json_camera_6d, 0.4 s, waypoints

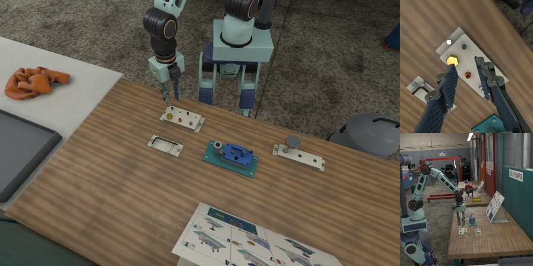R -104 -135 750, -1 53 85, 76 -54 35, 32. Base. Camera 681, 1 -52 -85
{"arm": {"position": [-0.104, -0.135, 0.750], "rotation": [-0.644, -0.651, 0.402, 0.765, -0.544, 0.345], "gripper": 0.032}, "base": [0.000, 0.000, 0.000]}

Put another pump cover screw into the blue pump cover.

{"arm": {"position": [-0.117, -0.141, 0.769], "rotation": [-0.624, -0.665, 0.411, 0.781, -0.527, 0.335], "gripper": 0.032}, "base": [0.000, 0.000, 0.000]}
